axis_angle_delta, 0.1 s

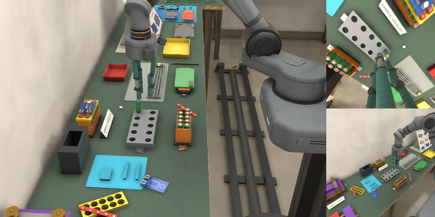R 534 -102 111, -2 1 -100, 100 -1 -2, 30. Base. Camera 388 1011 762, 6 -84 -54, -100 -7 0

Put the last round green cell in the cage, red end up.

position: 1.9 -1.1 -0.6; rotation: -0.52 -0.86 0.00 0.7
base: 0.0 0.0 0.0
